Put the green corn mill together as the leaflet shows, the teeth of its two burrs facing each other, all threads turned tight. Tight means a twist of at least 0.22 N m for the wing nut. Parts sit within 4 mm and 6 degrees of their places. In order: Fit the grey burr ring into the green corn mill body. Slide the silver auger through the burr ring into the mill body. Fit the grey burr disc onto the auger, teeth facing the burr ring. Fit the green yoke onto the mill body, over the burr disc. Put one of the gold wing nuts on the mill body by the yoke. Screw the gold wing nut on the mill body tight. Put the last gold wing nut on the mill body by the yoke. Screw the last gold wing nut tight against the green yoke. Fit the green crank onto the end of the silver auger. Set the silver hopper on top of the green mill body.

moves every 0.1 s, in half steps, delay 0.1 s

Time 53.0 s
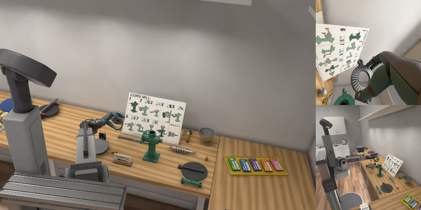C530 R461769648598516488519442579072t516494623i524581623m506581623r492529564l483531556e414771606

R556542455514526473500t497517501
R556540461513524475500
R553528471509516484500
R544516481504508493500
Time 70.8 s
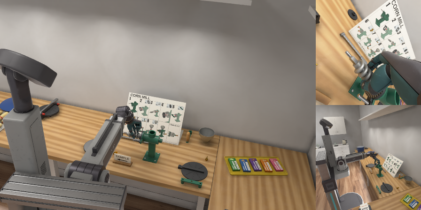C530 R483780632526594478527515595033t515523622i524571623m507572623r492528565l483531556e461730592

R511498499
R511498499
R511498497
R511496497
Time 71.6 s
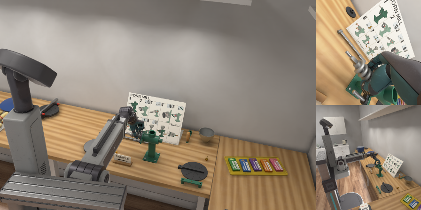C530 R487780631526594478527515595033t515523622i524571623m507572623r492528565l483531556e464730591

R511498499
hold
R502496501
R502496501
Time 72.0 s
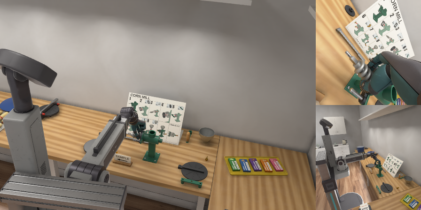C530 R489780630526594478527515595033t515523622i524571623m507572623r492528565l483531556e465730590

hold
hold
R500500500t501516496i500492499m499491498r500500499
Rt501500500i500501500m500501500r500500499
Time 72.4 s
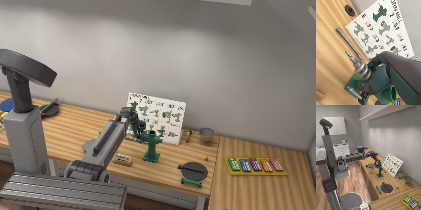C530 R489780630526594478527515595033t515523622i524571623m507572623r492528565l483531556e465730590

Rt500499500r499500500
Rr499500500
Rt499500500i499500500m500500499r500500499
Rt499499500m500501500r500500499
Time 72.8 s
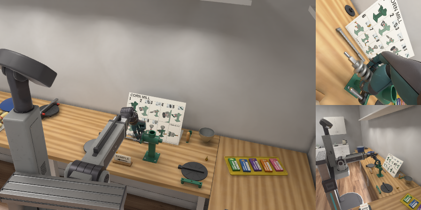C530 R489780630526594478527515595038t516521622i524573623m507574623r491528565l483531556e465730590

Rt500496499i500504500m500505500r501500500l500500501
Rt500492499i500509500m500508500r500500504l500500502
Ri500510500m499508500r500502509l500500507
Ri500505500m499504500l500500510
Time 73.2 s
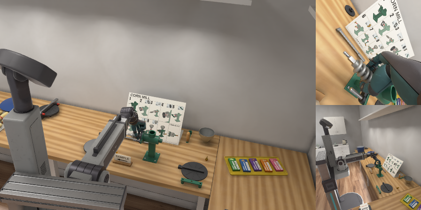C530 R489780630526594478527515595050t516515622i524580623m507580623r492528568l483531558e465730590

Rm500501500r500502507l499501507
Ri500499500r500501503
R490502506502498494500r499501503l500501505
R473504509500498484500
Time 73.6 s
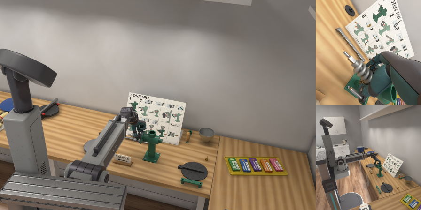C530 R489780630527594478527515595055t515513622i523583623m507583623r492531576l482532566e464730590

R456508511500498471500l500501502
R444510514500498461500l500500502
R444512516499496456500
R448512515499496456500
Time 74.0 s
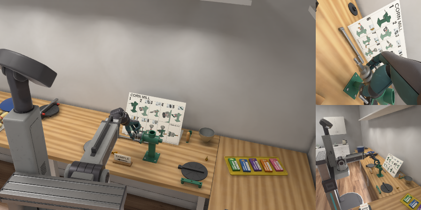C530 R479781633549584479528508596055t515513622i523582623m507582623r491531578l482532570e445737592

R458510511500498461500
R469508508500498469500
R482506506501498482500
R495502503500498492500
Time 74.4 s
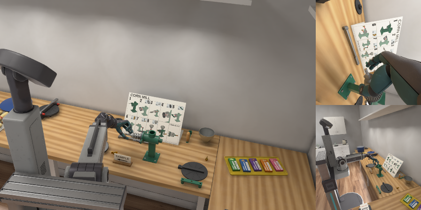C530 R471783635570568480528500596055t515513622i523582623m507582623r491531578l482532570e432744593

hold
hold
hold
R499498502t500502500i500498500m499497500
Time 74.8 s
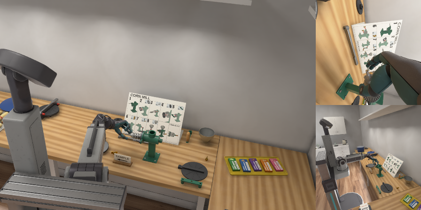C530 R471783635572567480527499596055t515513622i523582623m507582623r491531578l482532570e432745593

Rt500503500i500497500m499495500
R499498502t500503500i500497500m500495500
Rt500503500i500497500m500495500
Ri500497500m500495500
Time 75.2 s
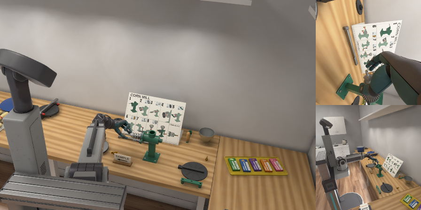C530 R470782635572567480527499596047t516516622i523579623m506577623r491531578l482532570e431744593

Rt499502500i500496500m500495500
Rt499502500i500495500m500495500
Rt500503500i500494500m500495500
Rt500503500i500494500m500495500
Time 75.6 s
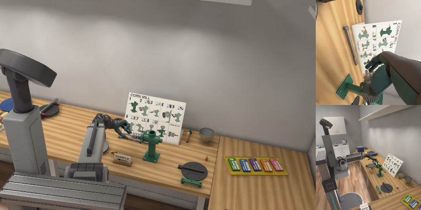C530 R470782635572567480527499596038t515518622i523573623m506570623r491531578l482532570e431744593

Rt500504500i500493500m500495500
Rt500504500i500493500m500495500
Rt500504500i500493499m500495500
Rt500504500i500493499m500495500
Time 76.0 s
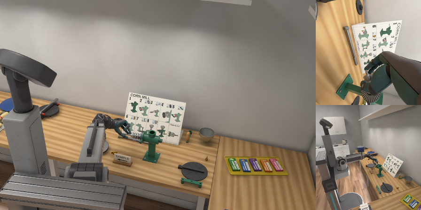C530 R470782635572567480527499596026t515523622i523564623m506564623r491531578l482532570e431744593

Rt500504500m500495500
Rt500504500m500495500
Rt500505500i500498500m500495500
Rt500505500m500495500
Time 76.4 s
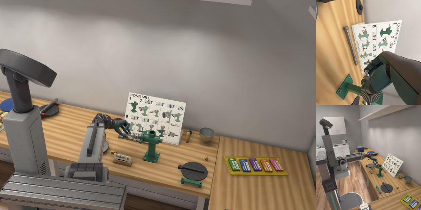C530 R470782635572567480527499596016t515528622i523560622m506558623r491531578l482532570e431744593

Rt500505500i500498500m500495500
Rt500505500i500496499m500495500
Rt500505500i500496499m500498500
Rt499500500i500496499m500500499
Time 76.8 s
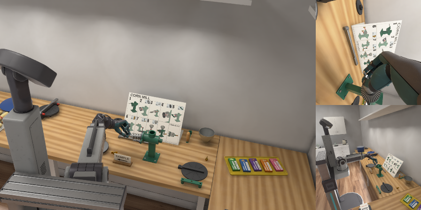C530 R470782635572567480527499596008t515532622i524556621m506554624r491531578l482532570e431744593

Ri500497499
Rt500505499i500501500m500496498
Rt501513496i499498499m499493497r501499497l501500498
Rt502517495i499495499m499491497r501499496l502499496
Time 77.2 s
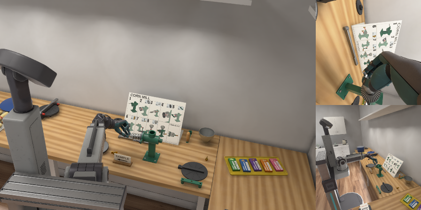C530 R470782635572567480527499596006t515533622i524555621m506554623r491531578l482532570e431744593

Rr500499496
Rt501514495i499494498r500499496l502499496
Rm499491496r500499496l501499496
Rr500499496l501499496
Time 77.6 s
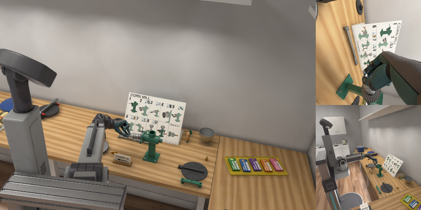C530 R470782635572567480527499596005t516534622i524554621m506554624r492530573l484530564e431744593

R506496502r500499496l501500496
R506492502t502516494i498494498m500490495r500499496
R506492502t502518493i498493498m500489495r500499496l500500498
R508492502t502516494i498494498m500490495r500499496l500500498
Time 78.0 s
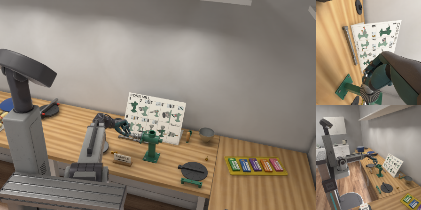C530 R471781636572567480527499596004t515534622i523554621m506554624r492529569l484530560e432743593

R508490502t501514495i499495499m499491496r500499496
R506490502r500500496l500501499
R508494500t501515494m499491495l500501499
R511498499t502517493i499494498m499490495
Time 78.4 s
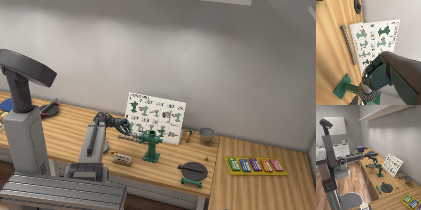C530 R472779636572567480527499596004t515534622i523553621m507554624r492528566l483531557e433742593

R513500497t502519492i498493498m499489494r500501497
R513500497t502520491
R511500499
R511500499
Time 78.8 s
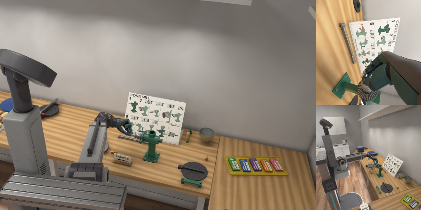C530 R474779635572567480527499596004t516534622i523553621m508553623r492529564l483531556e435742593

R513500497
R513500497
R513500497
R513498499
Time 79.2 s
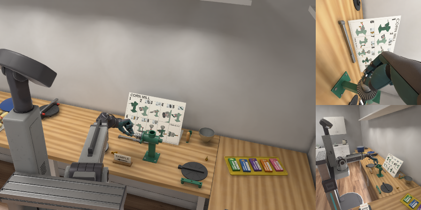C530 R477779634572567480527499596004t516534622i523553621m508553623r492529564l483531556e437742592

R513498499
R511500497
R511500497
R513498497
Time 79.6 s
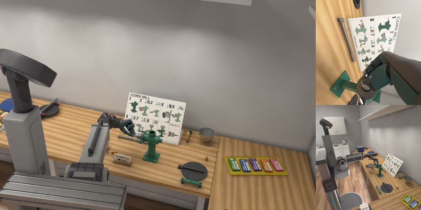C530 R479779634572567480527499596004t516534622i523553621m508553623r492529564l483531556e438742591

R513498497
R513500499
R513500499m497488494
R511498497
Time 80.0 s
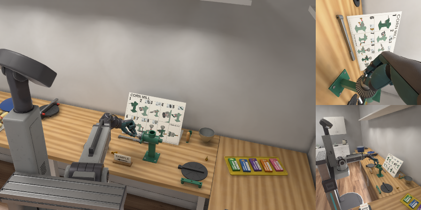C530 R482779633572567480527499596004t516534622i523553621m508553623r492529564l483531556e440742591

R511498497
R513500499
R513500499
R513498497
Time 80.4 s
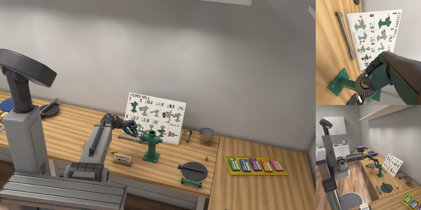C530 R484779633572567480527499596004t516534622i523553621m507553623r492529564l483531556e442742590

R511498497
R511500497
R511500499
R511500499
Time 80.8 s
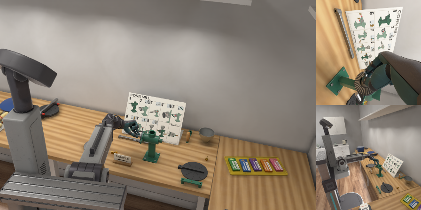C530 R486779632572567480527499596004t516534622i523553621m507554623r492529564l483531556e444742589

R513498499
R513498497
R511500497
R511500499
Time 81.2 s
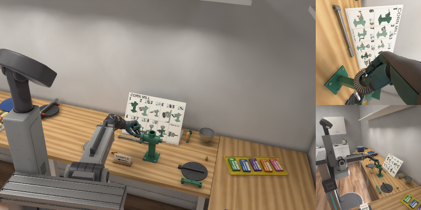C530 R488779631572567480527499596004t516534622i523553621m507554623r492529564l483531556e446742589

hold
hold
hold
R500500500t501510496i500497499m499494497r500500499
Rt501500500i501500500m500499500r500500501l500500501
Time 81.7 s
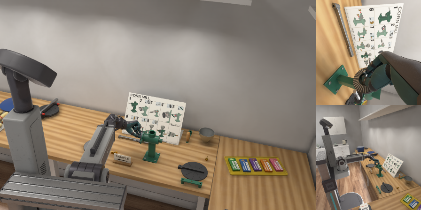C530 R489779631572567480527499596004t516534622i523553621m507554624r492529564l483531556e446742588

R499500502t500499500i500501500m500501500r499500500l499500500
Rr500500499l500500499
R499500502i499501500m500501499r500500499l501500500
R498500501t500500499i499501500l501500500
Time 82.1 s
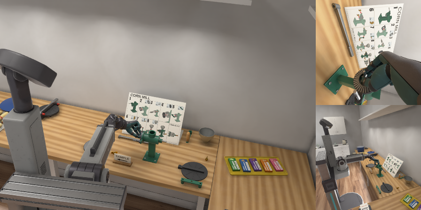C530 R489779631572567480527499596008t516532622i523555621m508555624r492529564l482531556e446742589

R495500503t500496499i500505501m500505499r500500501l500500501
R493500504t500492500i500510502m499511500r500501507l500500506
R495500503t499491500i501512501m499513500r499501506l500501510
Rt499491501i501512501m499512500l500500506
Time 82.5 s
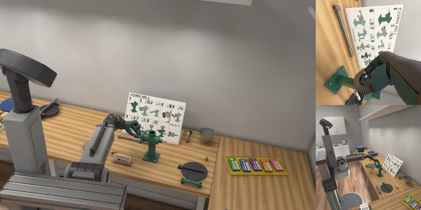C530 R487779631572567480527499596021t516527622i523563623m507563623r492529568l483531560e445742589

Rt500490500i501512500m500511500r499501503l500500506
Rt500489500i500512500m500511500r500501503l500500505
Rt500490500i500510500m500510500r500501503
Rt500495500r500501503
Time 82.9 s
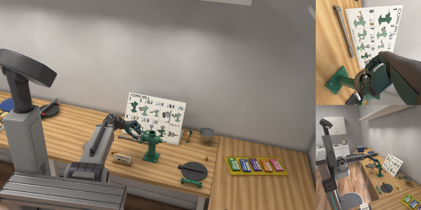C530 R487779631572567480527499596049t515514622i524578623m507578623r492531574l482531567e445742589

Rt500499500i500503500l500501502
R490492508t500501500r500500502l500501502
R475480516l500501502
R472458526
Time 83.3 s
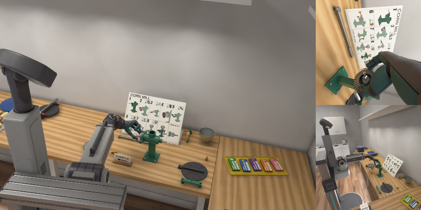C530 R485778632572567480527499596055t515512622i524582623m507583623r492531577l482532569e443740590

R480432534
R492420537
R501418535
R505430528
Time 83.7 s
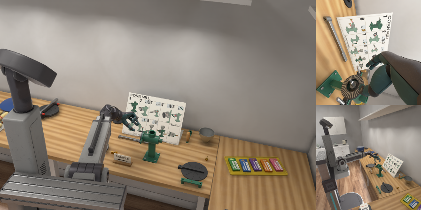C530 R482763639572567480527500596055t515512622i524582623m507583623r492531578l482532570e441727598

R505448520
R505470512
hold
R501500502
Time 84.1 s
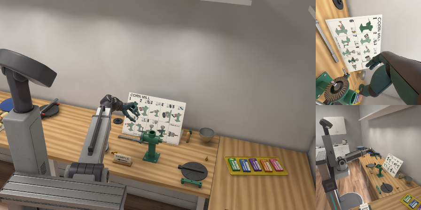C530 R482753643572567480527500596055t515512622i524582623m507583623r492531578l482532570e441720601

R501500502
hold
B502504500
B506512500
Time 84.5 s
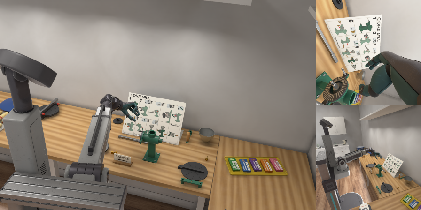C530 R482753643572567480527499596055t515512622i524582623m507583623r492531578l482532570e441720601

B511523500
B516534500
B520543500
B523550500
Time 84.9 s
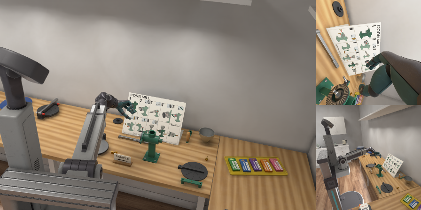C530 R469753651572567480527499596055t515512622i524582623m507583623r492531578l482532570e427721610

B526554499
B527556499
B527557500
B526555500
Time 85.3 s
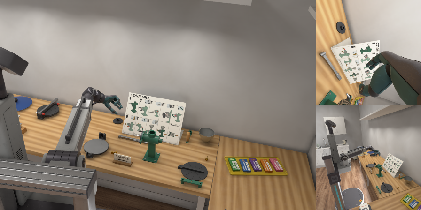C530 R446753666572567480527499596055t515512622i524582623m507583623r492531578l482532570e405721624

B524551500
B521544500
B518536500
B513527499
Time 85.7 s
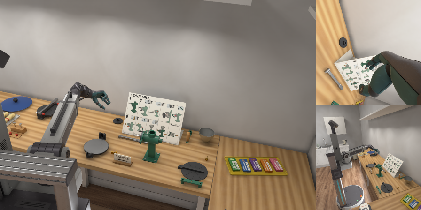C530 R427753678572566480527499596055t515512622i524582623m507583623r492531578l482532570e386721636

B507516499
hold
hold
hold
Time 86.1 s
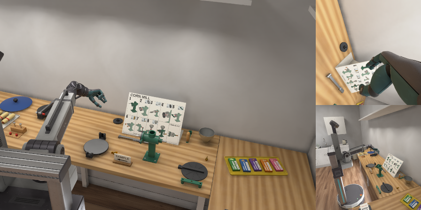C530 R424753680572567480527499596055t515512622i524582623m507583623r492531578l482532570e383721638

hold
R507516519505508505500
R518532534511516513500
R526548550515522521500
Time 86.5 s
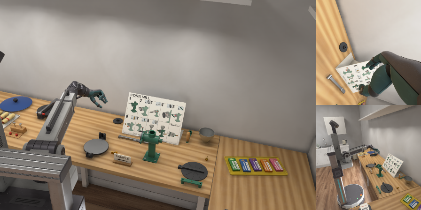C530 R425756683567571478533497594055t515512622i524582623m507583623r492531578l482532570e384722642

R533560563520528526500
R538572574525534531500
R541580579528538534500
R543584580528540534500
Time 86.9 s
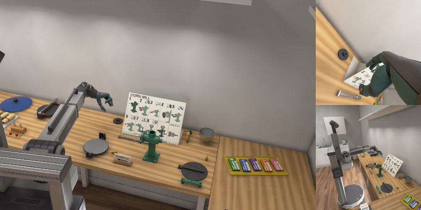C530 R432772699544587479557492582055t515512622i524582623m507583623r492531578l482532570e395731660

R543586578528540534500
R541588577530538535500
R538588574528538534500
R535582563525534530500
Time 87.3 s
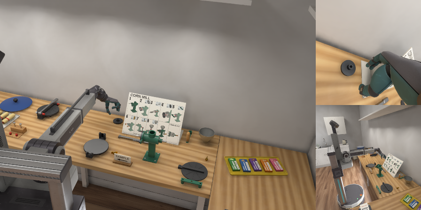C530 R440792716514599489581495559055t515512622i524582623m507583623r492531578l482532570e409743677

R528572549522528525500
R518560532514518516500
R511544522507508506500
R506524510
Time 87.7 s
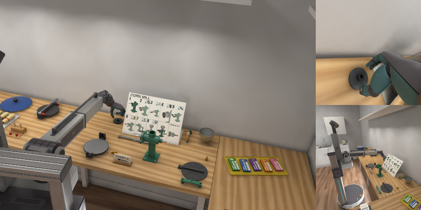C530 R444806725500600499589500546055t515512622i524582623m507583623r492531578l482532570e416754685

hold
hold
R500500500
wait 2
R501508498499500502500t500504500i500498500m500496500
